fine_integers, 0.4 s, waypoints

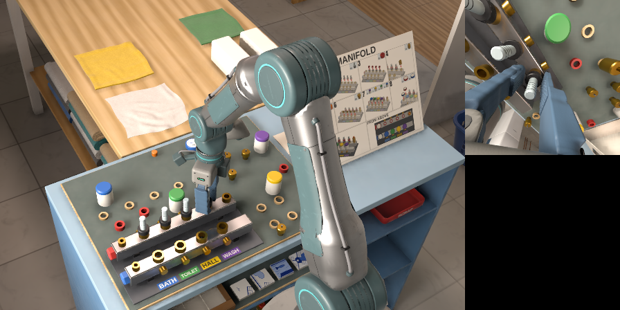R 481 10 81, -1 0 -100, 66 -75 0, 32. Base. Camera -330 502 1172, 59 -40 -70, -52 -85 5
48088,980,8085,-29419,-11018,102,3235,0,0,0

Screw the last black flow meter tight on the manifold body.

48647,2279,8085,-21837,-22450,103,3234,52,49,1
